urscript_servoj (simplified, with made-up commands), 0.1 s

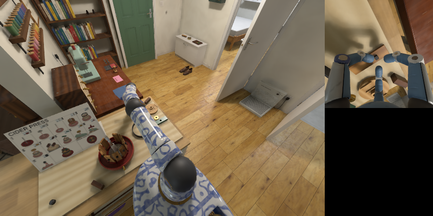R joints -4 82 -36 41 44 55 37, 740 -79 51, 19 0 -98, 50 -86 9, 25, tips 0 -21 133, 18 11 133, -18 10 132. Torso joints 594. Base. Camera 5 108 855, 55 -36 -75, -55 -83 0
servoj([-0.0765, 1.4375, -0.6211, 0.7092, 0.7753, 0.9549, 0.6404])
rq_move(210)
set_thumb([0.000, -0.021, 0.133])
set_index([0.018, 0.011, 0.133])
set_middle([-0.018, 0.010, 0.132])
set_torso([0.594])
set_base([0.000, 0.000, 0.0000])

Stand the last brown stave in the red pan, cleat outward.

servoj([-0.0592, 1.4678, -0.5994, 0.7002, 0.7818, 0.9258, 0.6075])
rq_move(209)
set_thumb([0.000, -0.021, 0.132])
set_index([0.018, 0.010, 0.133])
set_middle([-0.018, 0.011, 0.133])
